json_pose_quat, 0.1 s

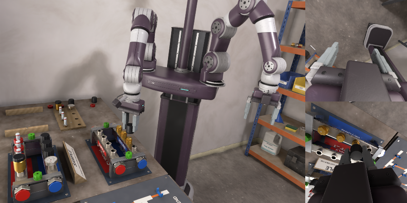R 451 -70 145, -2 1 -100, 6 100 1, 34. L 242 417 226, 0 0 -100, 0 -100 0, 94. Base. Camera 1235 276 600, -88 -30 -36, -35 93 10
{"right": {"position": [0.451, -0.070, 0.145], "rotation": [0.008, -0.032, -0.999, -0.007], "gripper": 0.034}, "left": {"position": [0.242, 0.417, 0.226], "rotation": [0.001, 1.000, 0.000, 0.000], "gripper": 0.094}, "base": [0.000, 0.000, 0.000]}

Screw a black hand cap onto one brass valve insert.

{"right": {"position": [0.454, -0.067, 0.132], "rotation": [-0.001, -0.010, -1.000, -0.002], "gripper": 0.031}}
